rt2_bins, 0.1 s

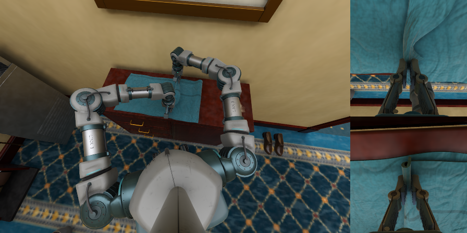R 636 -194 874, -1 -1 -100, -41 -91 1, 8. L 415 -75 882, 0 -1 -100, -42 -91 1, 4. Base. Head -16 68. Camera 91 -20 1581, 36 -10 -93, -28 -96 0

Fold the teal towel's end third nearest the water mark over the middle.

0 130 133 128 128 128 128 238 128 137 128 128 128 128 255 128 128 128 128 128
